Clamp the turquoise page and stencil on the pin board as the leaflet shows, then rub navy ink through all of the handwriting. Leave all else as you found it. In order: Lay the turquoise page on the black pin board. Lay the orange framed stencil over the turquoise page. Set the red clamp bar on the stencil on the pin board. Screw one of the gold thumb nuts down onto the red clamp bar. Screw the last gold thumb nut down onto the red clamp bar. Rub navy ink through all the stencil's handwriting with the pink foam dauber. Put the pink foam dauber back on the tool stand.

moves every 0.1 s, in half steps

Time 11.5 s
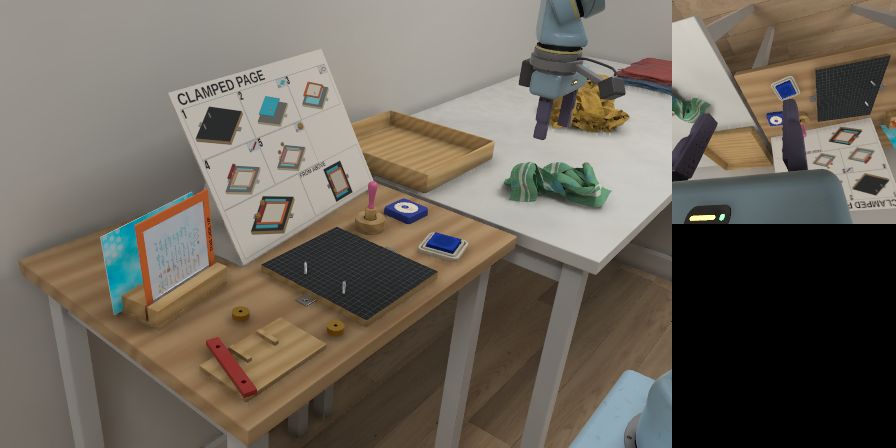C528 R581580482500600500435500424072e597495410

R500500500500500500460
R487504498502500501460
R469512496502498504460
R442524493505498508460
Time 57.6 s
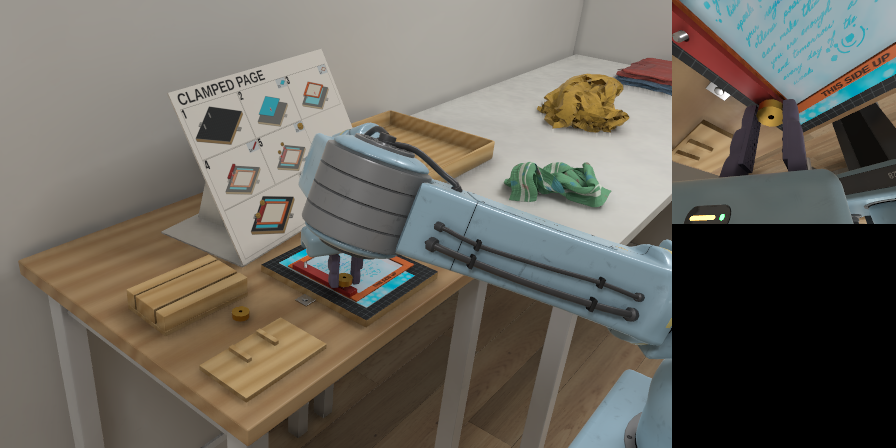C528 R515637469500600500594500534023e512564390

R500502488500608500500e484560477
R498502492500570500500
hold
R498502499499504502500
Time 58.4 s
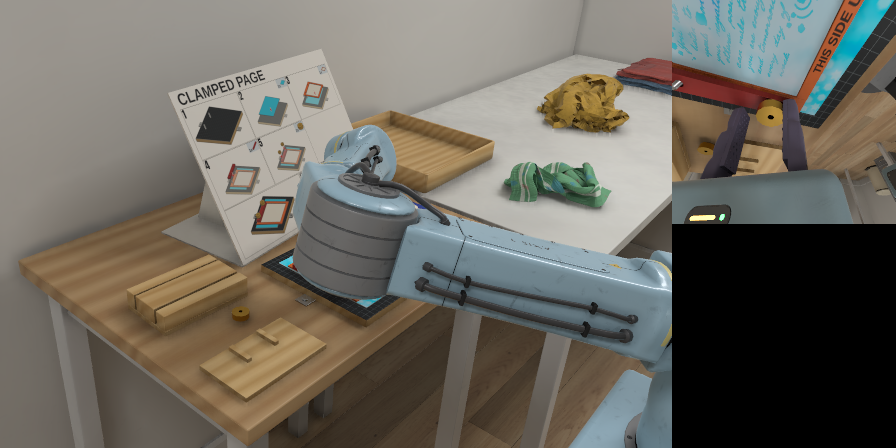C528 R515637468500600501598500482036e509572386

hold
R500502500
R506502499
R511502498497492501500
R509500504498450499500
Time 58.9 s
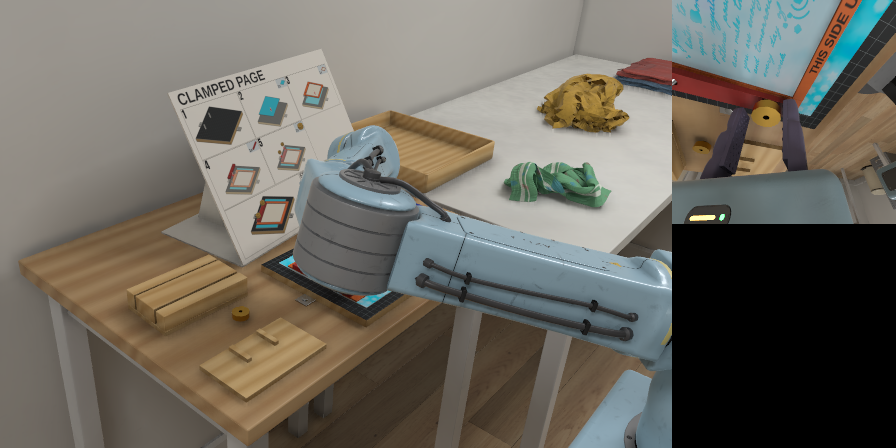C528 R517637467500600500599500489036e510571386

R503500514500406500500
R498500518500388500500
R493500517500384500500
R488498514500380500500e521450530
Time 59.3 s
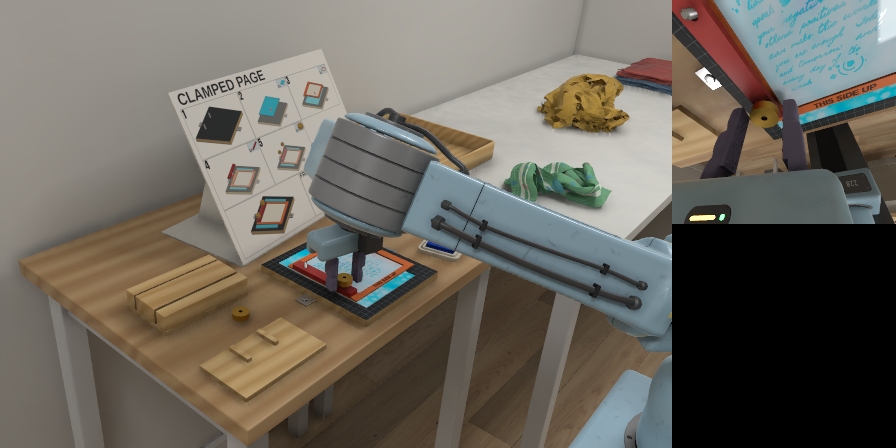C528 R516637471500600500574500567036e513560393

R485498512500382500500e520454528
R483500508502384501500e521456526
R482500505500384500500
R483500501500386500500
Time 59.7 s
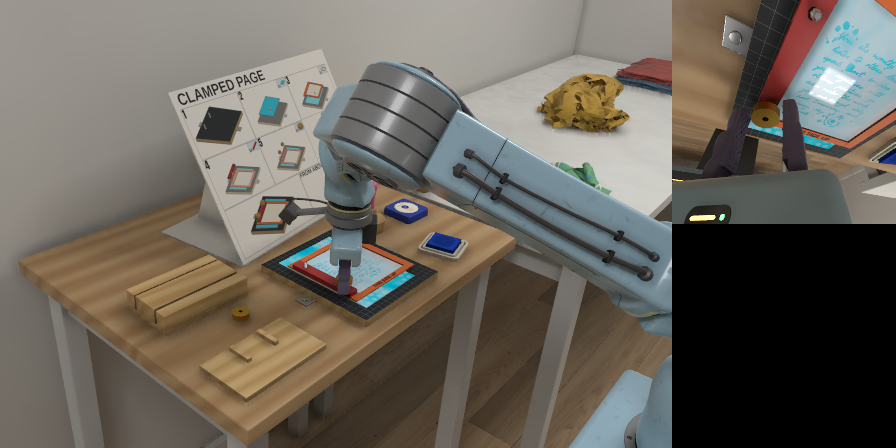C528 R512637472500600500495500600036e518550399

R483498496500384500500
R484498492500382500500
R486500488500384500500
R489500488502382501500
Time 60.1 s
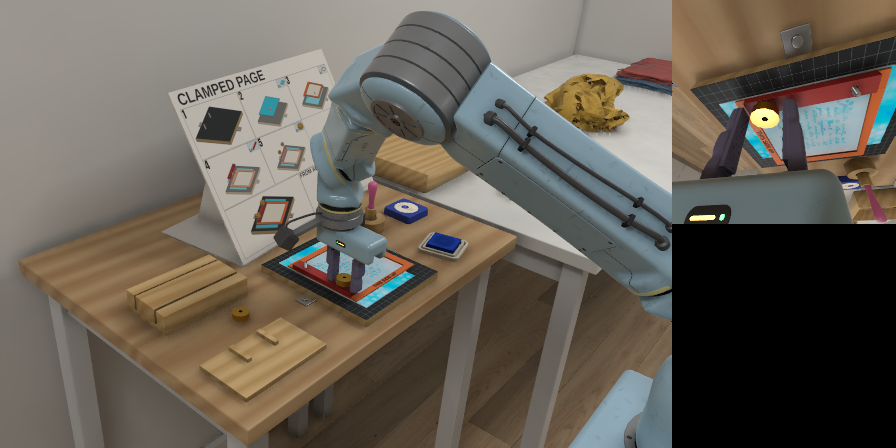C528 R509637471500600500427500568036e525540405

R492500483502382501500e528464519
R495498482501384498500
R498500482501386498500
R505500482500384500500
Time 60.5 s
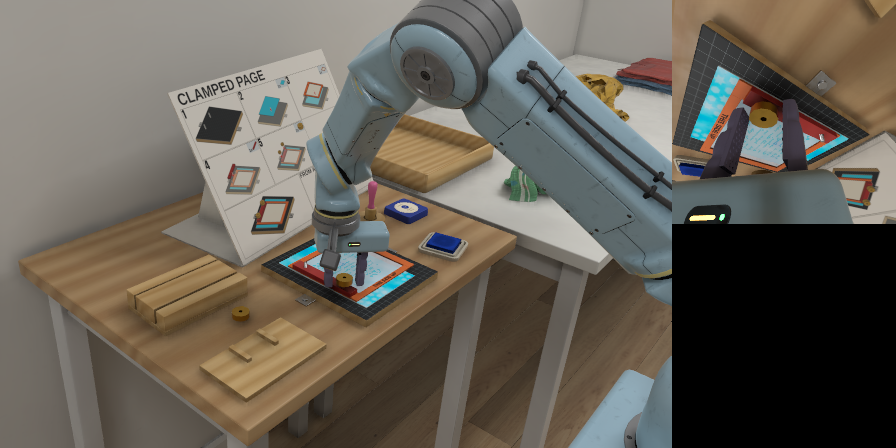C528 R508637467500600500403500476036e531532410

R509500482500384500500
R512500486500382500500
R512500489500386500500
R515500491500382500500
